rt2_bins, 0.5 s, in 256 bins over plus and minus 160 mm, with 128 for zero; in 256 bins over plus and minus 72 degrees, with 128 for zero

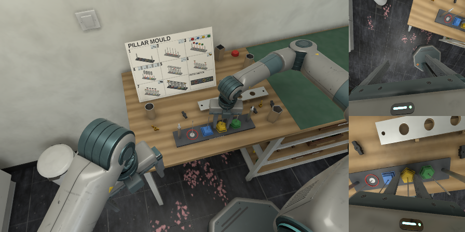R 507 -95 35, 0 0 -100, -66 -75 0, 46. L 402 359 329, 0 0 -100, 0 -100 0, 128. Base. Camera 206 358 897, 46 -31 -83, -61 -79 -5

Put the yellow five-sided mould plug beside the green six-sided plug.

0 128 128 125 128 128 128 134 128 128 128 128 128 128 0 128 128 128
